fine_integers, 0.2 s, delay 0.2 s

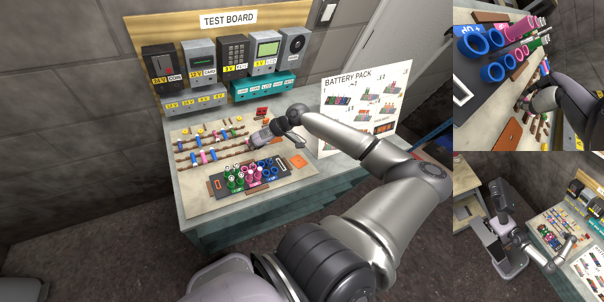R 435 -308 884, 29 -3 -96, 10 100 0, 5, tips 13 27 105, 13 52 106, 6 36 63, -8 34 55. Base. Head -25 52. Camera 118 -35 1385, 56 -26 -79, -42 -91 0
43549,-30755,88382,1408,28386,-203,489,1260,2653,10507,1310,5194,10572,566,3610,6265,-844,3386,5538,0,0,0,-4379,9078

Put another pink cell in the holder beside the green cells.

44683,-30110,88061,1424,28348,-182,738,1260,2453,10508,1310,5493,10572,565,3612,6278,-845,3396,5612,-19,-5,1,-4379,9076
